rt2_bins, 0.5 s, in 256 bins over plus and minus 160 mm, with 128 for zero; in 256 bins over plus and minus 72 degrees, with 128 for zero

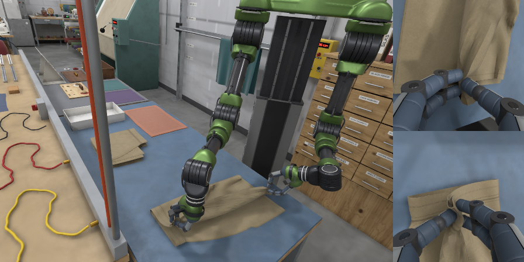R 643 -341 70, -17 -47 -87, -59 -66 47, 0, tips 0 -10 144, 12 5 147, -12 5 146. L 380 -5 88, -8 -53 -84, -54 -69 49, 0, tips 0 10 143, 12 -3 145, -12 -3 145. Base. Camera 1186 -189 737, -86 -17 -47, -24 97 8

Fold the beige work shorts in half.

0 133 134 110 123 128 127 255 128 128 128 128 128 128 128 128 128 136 138 101 128 135 127 255 128 128 128 128 128 128 128 128 128 128 128 128
